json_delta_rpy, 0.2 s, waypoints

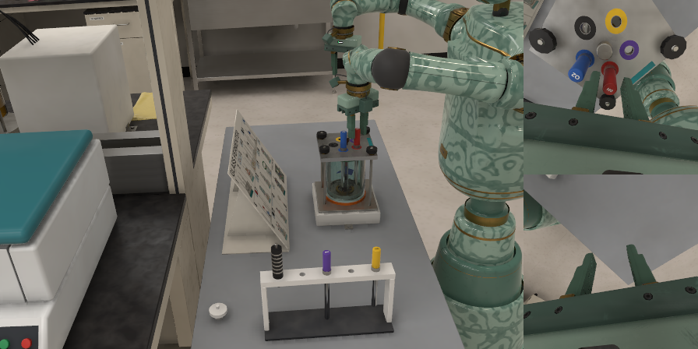R 389 -366 340, 0 0 -100, 88 -48 0, 44. L 386 -48 272, 0 -1 -100, -87 -50 1, 31. Base. Camera 616 1402 982, 3 -87 -50, -100 0 -6

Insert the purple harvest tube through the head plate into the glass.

{"right": {"position": {"x": -0.2, "y": 0.0, "z": 0.2}}, "left": {"position": {"x": 3.0, "y": 9.7, "z": 25.0}}, "base": {"forward": 0.0, "left": 0.1, "turn_left": 0.0}}
